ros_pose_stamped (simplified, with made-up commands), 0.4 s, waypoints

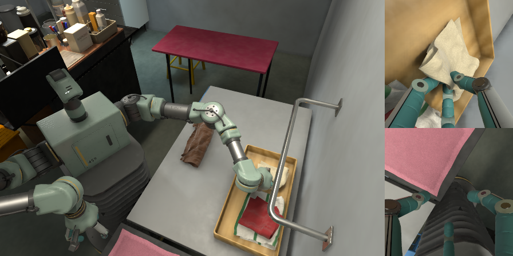R 378 -171 959, 0 0 -100, -91 -41 0, 69, tips 0 -43 146, 37 21 146, -37 21 147. L 619 475 826, 2 67 -74, -36 70 62, 0, tips 0 10 148, 5 -5 148, -5 -6 148. Base. Camera 850 -114 1769, -53 43 -73, 67 74 -4
right_pose: {position: {x: 0.3780, y: -0.1714, z: 0.9586}, orientation: {x: 0.840, y: -0.543, z: 0.001, w: 0.002}}
right_gripper: {position: 0.0690}
right_thumb: {thumb_x: 0.0000, thumb_y: -0.0425, thumb_z: 0.1464}
right_index: {index_x: 0.0368, index_y: 0.0212, index_z: 0.1462}
right_middle: {middle_x: -0.0368, middle_y: 0.0214, middle_z: 0.1466}
left_pose: {position: {x: 0.6187, y: 0.4753, z: 0.8260}, orientation: {x: -0.166, y: 0.919, z: 0.350, w: 0.076}}
left_gripper: {position: 0.0004}
left_thumb: {thumb_x: 0.0000, thumb_y: 0.0096, thumb_z: 0.1480}
left_index: {index_x: 0.0051, index_y: -0.0051, index_z: 0.1476}
left_middle: {middle_x: -0.0055, middle_y: -0.0055, middle_z: 0.1476}
base: {forward: 0.0000, left: 0.0000, turn_left: 0.000}

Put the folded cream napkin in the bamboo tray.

right_pose: {position: {x: 0.3781, y: -0.1714, z: 0.9585}, orientation: {x: 0.840, y: -0.543, z: 0.001, w: 0.002}}
right_gripper: {position: 0.0694}
right_thumb: {thumb_x: 0.0000, thumb_y: -0.0429, thumb_z: 0.1464}
right_index: {index_x: 0.0371, index_y: 0.0212, index_z: 0.1462}
right_middle: {middle_x: -0.0372, middle_y: 0.0215, middle_z: 0.1466}
left_pose: {position: {x: 0.6184, y: 0.4755, z: 0.8227}, orientation: {x: -0.168, y: 0.920, z: 0.345, w: 0.079}}
left_gripper: {position: 0.0068}
left_thumb: {thumb_x: 0.0000, thumb_y: 0.0137, thumb_z: 0.1459}
left_index: {index_x: 0.0126, index_y: -0.0068, index_z: 0.1463}
left_middle: {middle_x: -0.0124, middle_y: -0.0066, middle_z: 0.1462}
